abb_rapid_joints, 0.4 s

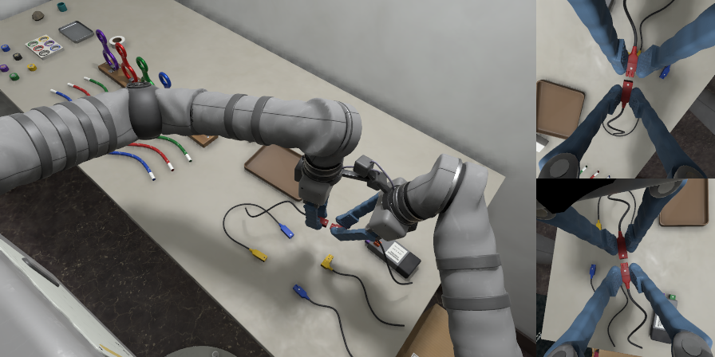R joints 43 35 -38 103 -140 118 89, 495 -126 901, -8 48 -87, 99 17 0, 13. L joints 67 7 -73 90 111 -125 41, 486 -71 898, 1 -5 -100, -99 -17 0, 13. Camera 134 -207 1525, 48 35 -81, 60 -80 1
T_ROB_R: MoveAbsJ [42.7,35.4,-38.3,102.9,-140.4,118.0,89.2], vmax, fine, tool0;
T_ROB_R: g_MoveTo 12.6;
T_ROB_L: MoveAbsJ [67.2,6.7,-72.7,90.0,110.6,-124.8,40.7], vmax, fine, tool0;
T_ROB_L: g_MoveTo 12.8;

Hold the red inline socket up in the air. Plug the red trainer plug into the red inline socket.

T_ROB_R: MoveAbsJ [43.1,35.1,-38.7,102.9,-140.6,118.3,89.6], vmax, fine, tool0;
T_ROB_R: g_MoveTo 6.6;
T_ROB_L: g_MoveTo 0.0;
